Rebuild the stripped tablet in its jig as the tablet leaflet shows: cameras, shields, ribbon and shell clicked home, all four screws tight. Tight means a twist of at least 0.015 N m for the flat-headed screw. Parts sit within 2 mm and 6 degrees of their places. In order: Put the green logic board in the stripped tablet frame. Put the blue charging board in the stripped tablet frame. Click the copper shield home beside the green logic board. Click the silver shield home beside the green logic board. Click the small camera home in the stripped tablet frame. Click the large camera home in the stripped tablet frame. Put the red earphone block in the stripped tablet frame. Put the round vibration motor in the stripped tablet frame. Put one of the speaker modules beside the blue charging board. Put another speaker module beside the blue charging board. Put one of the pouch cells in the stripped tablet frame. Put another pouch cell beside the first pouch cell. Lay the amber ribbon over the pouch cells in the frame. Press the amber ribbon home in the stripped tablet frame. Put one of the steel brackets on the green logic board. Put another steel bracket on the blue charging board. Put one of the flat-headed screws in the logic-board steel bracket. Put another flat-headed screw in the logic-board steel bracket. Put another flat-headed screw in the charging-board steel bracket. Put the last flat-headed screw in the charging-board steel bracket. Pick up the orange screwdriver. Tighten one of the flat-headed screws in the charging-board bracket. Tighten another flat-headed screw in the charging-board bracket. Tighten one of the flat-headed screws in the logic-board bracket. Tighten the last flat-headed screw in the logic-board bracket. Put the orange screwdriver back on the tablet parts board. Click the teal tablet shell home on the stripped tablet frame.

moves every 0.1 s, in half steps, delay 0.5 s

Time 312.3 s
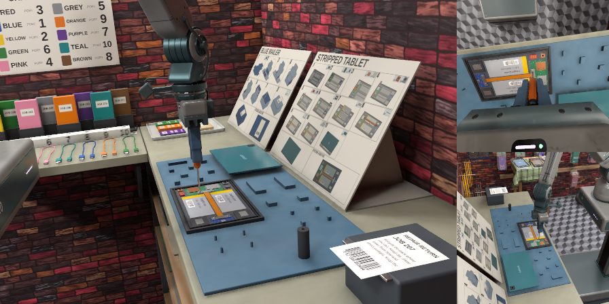C516 R478571478499600500478500598015e445444432

R500506500500622500500
R500506500498622500500e474492548
R500506500498622500500
R500506498500622500500
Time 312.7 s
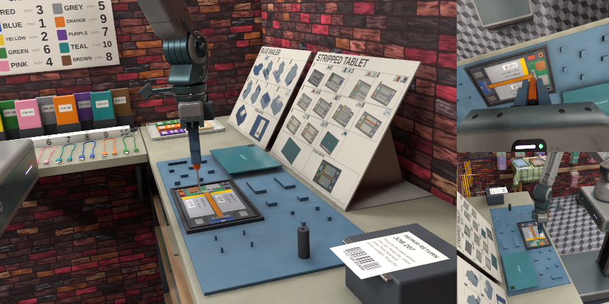C516 R478571478499600500512500599015e444443435

R498506498500622500500
R498506500500622502500
R498506500498622502500
R498504500498622502500
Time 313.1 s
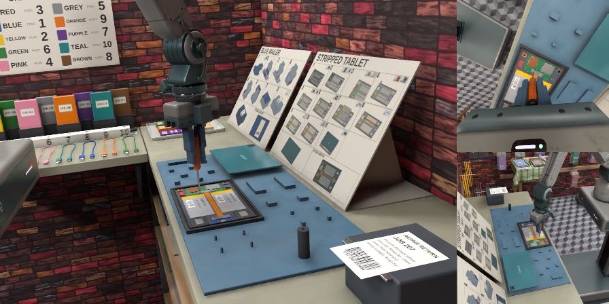C516 R478571478500600500584500554015e438441444

R498504500500622502500
R498504498500624502500e478506544
R498504500500624500500
R498506500500622500500
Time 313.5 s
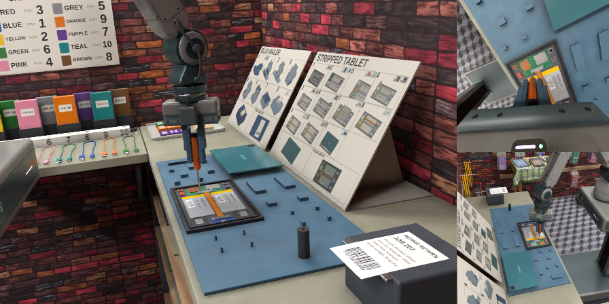C516 R479571478500600500598500480015e435440449

R498504500500622502500
R498504500500622502500
R498506500500622502500
R498502500500622500500
